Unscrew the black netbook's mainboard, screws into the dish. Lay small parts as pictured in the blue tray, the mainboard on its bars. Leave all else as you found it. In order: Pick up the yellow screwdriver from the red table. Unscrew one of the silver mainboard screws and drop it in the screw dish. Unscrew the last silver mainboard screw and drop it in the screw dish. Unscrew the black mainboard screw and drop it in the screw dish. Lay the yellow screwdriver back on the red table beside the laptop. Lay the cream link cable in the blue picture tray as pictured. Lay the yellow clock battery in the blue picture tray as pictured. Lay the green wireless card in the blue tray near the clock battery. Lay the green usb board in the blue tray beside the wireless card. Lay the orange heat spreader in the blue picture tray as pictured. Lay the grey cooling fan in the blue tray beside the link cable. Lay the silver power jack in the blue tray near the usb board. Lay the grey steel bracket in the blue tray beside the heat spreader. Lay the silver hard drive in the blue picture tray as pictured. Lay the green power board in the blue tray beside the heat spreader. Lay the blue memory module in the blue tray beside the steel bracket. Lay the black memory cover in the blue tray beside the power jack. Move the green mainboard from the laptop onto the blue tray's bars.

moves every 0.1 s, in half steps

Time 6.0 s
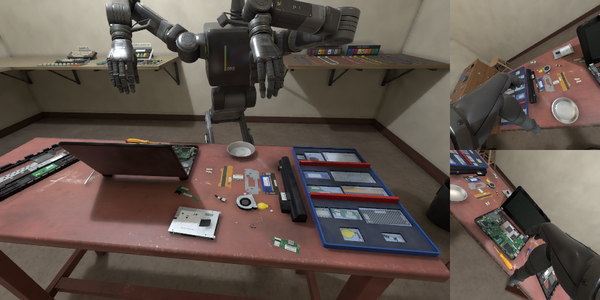C533 R421543426500600500518500402096t515488623i521606624m504606625r487607622l472604602e394481523 L524541399500600500482500598096t515512623i521394624m504394625r487393622l472396602e595506444

R501498501 L501498501
B498495499
B492484496
B487472493
B484466492
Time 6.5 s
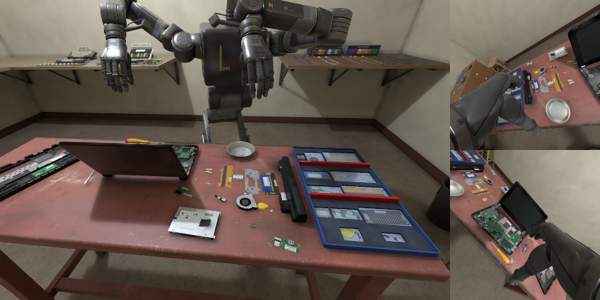C533 R412543429500600500517500401096t515488623i521606624m504606625r487607622l472604602e387481526 L514541401500600500483500599096t515512623i521394624m504394625r487393622l472396602e588506445

B486471493
B492484496
hold
hold
hold
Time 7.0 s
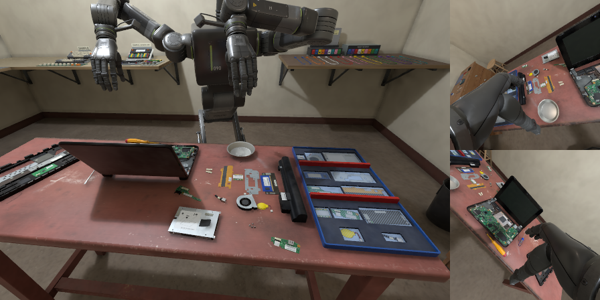C533 R406543432499600500516500401096t515488623i521606624m504606625r487607622l472604602e379480530 L508541403500600500484500599096t515512623i521394624m504394625r487393622l472396602e580506446

hold
hold
hold
hold
hold
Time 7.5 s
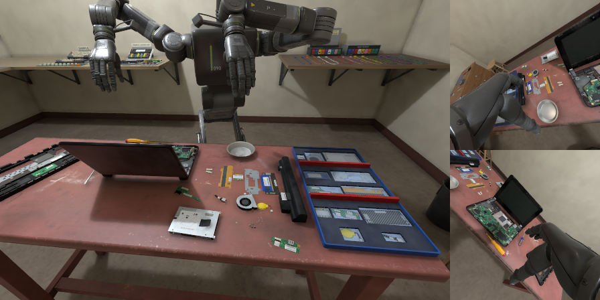C533 R404543432500600500516500401096t515488623i521606624m504606625r487607622l472604602e379481530 L506541403500600500484500599096t515512623i521394624m504394625r487393622l472396602e578506446

hold
hold
hold
Li499500500m500513500r500505501
Li497500500m500539491r500528499l501515506
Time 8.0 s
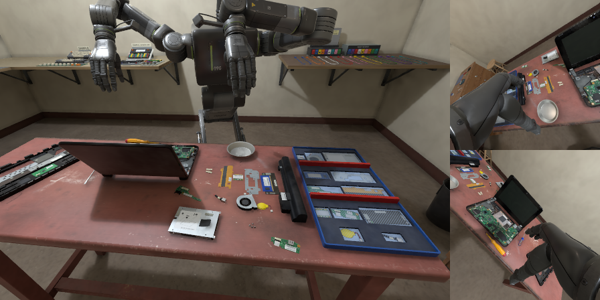C533 R404543432500600500516500401096t515488623i521606624m504606625r487607622l472604602e379481530 L506541403500600500484500599096t515512623i521394624m504401625r488396622l472396602e579506446

Li495500500m501557468r501560478l505546502
Li495500500m502548453r502560452l507564478
Lm502525459r504537447l506549454
Ll503522458
Lm501501492r500500487l500501478
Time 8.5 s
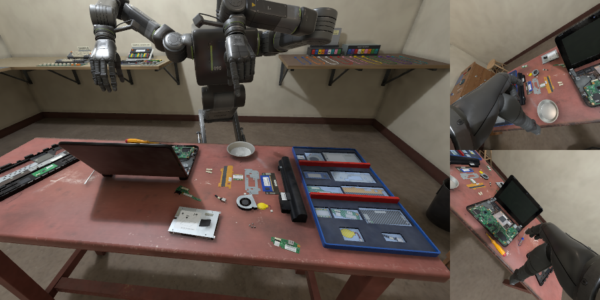C533 R404543432500600500516500401096t515488623i521606624m504606625r487607622l472604602e379481530 L506541403500600500484500599072t515512623i515395624m506456576r490460568l478462565e579506446

Lm500500498l500498494
Lm500500499r500500499l500499497
Lr500500499l501500498
Ll501500498
Rm500498500
Ri498500500m500481499r500489501l500498501
Ri496500500m500456485r500458494l502476507
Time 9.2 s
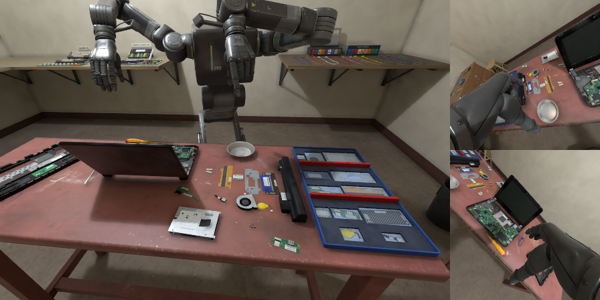C533 R404543432500600500516500401096t515488623i520606624m504596625r487601622l472603603e379481530 L506541403500600500484500599072t515512623i515395624m506457574r490460566l479461560e579506446

Ri495500500m502444462r502436467l506446496
Ri496500500m502457456r503447447l507438468
Rm502480467r502475452l504460454
Rl502486464
Rm500498493r500500493
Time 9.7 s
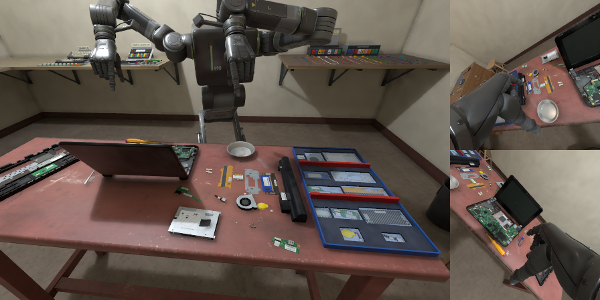C533 R404543432500600500516500401071t515488623i515605624m506543578r490540568l478538565e379481530 L506541403500600500484500599072t515512623i515395624m506457574r490460566l479461560e579506446

Rm500500495r500500498l501500497
Rl501500498
Rr500500499l501500498
hold
Rl500500498
hold
hold
Rl500501499
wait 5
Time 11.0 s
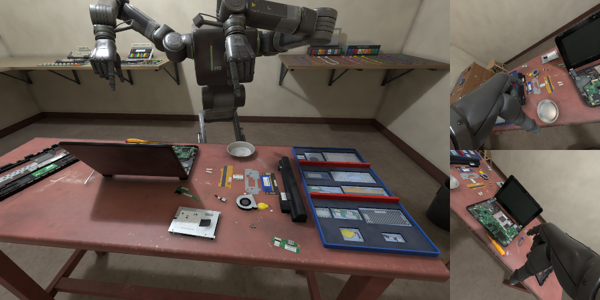C533 R404543432500600500516500401072t515488623i515605624m506544574r490540566l478539560e379481530 L506541403500600500484500599072t515512623i515395624m506457574r490460566l479461560e579506446

R502538493500508500500t500505501i500490501 L516520526498510518500t500495502i500511502
R500576486500514500500t500510501i500485501 L531540551496518537500t500490502i500516502
R505598482501520501500t500511501i500484501 L540550561497524549500t500489501
R505598482499522501500t500513500i500487500e483500426 L538546558500526555500t500488500i500505500
R502608482500524500500t500512500i500486500e449560430 L536548559501528559500t500497500i500503500
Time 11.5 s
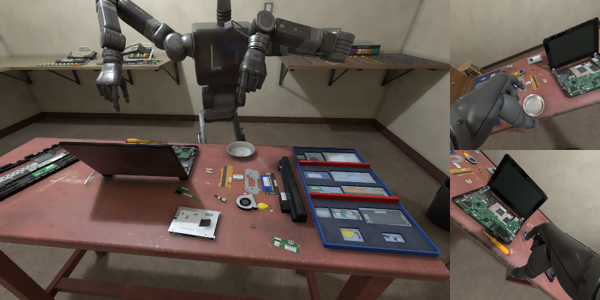C533 R405564428500600501502501400048t515502624i515586625m506544574r490540566l478539560e378476517 L512551415465594501502499600051t515499625i515410626m506457574r490460566l479461560e601522455

R499618479499528499500t500513500i500487500 L536554565505532564500t500479501i501523499m500500498r500499498l500500498
R499614479499526501500t500513500i500489500 L537560569509534568500t500498500i500501500m499500500r500499500l500500499e610596641
R502590484497520503500t500512500i500495500 L539560565513534567500t501482499i501514499m500500499r500500499l500500499
R502564493497512503500t500506500 L539556559515532563500t500507499i500487500m500500501r500500501l500500501
R501534499499506501500t501514498i502483497m500500499r500501498l500500498 L536552554512524551500
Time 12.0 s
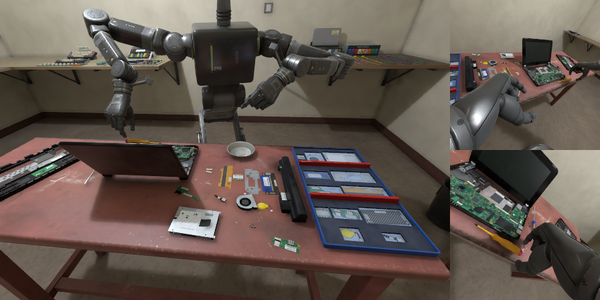C533 R405588424500600500485500401026t515518624i516574625m506544574r490540566l478539560e366500503 L519565432424561525531499595036t516488625i516418626m506457574r490460565l479461559e626543487

Rt500499500i500498500m500500501r500501500l501500500 L528542545510514537500i499489500
Rt500501500i499500500 L516524526506508519500
Rt499498501i498508501m500500501r500500501 L505508509
hold
hold
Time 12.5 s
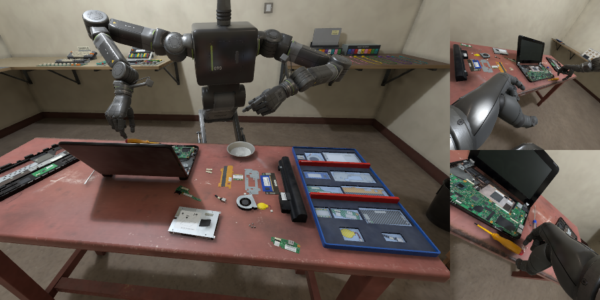C533 R405589424500600500484500401022t515521624i515572625m506543575r490541566l479539560e365501503 L522569437419550531535500594047t515496625i515411626m506457574r490460566l479461560e628548496

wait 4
R501496501 L501498501
hold
hold
hold
R500508500
R499518499
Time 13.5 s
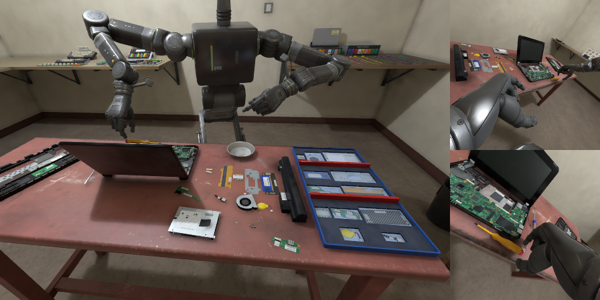C533 R405589424500600500484500401021t515521624i515572625m506543575r490541566l479539560e365501502 L522569437419550531535500593047t515496625i515411626m506457574r490460566l479461560e628548496

R499522499
R499520499
R500512500
R500504500501502501500
hold
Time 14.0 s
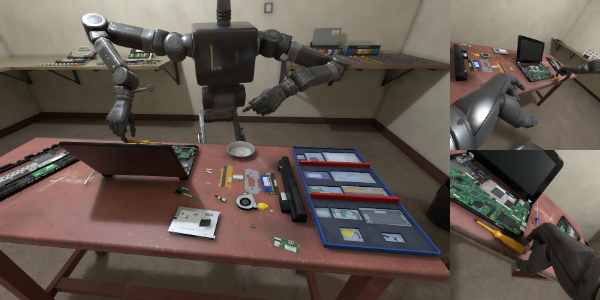C533 R404593424500600500484500401021t515521624i515572625m506543575r490541566l479539560e365504501 L522569437419550531535500593047t515496625i515411626m506457574r490460566l479461560e628548496

hold
hold
hold
R501502501
R501506501
R501508501
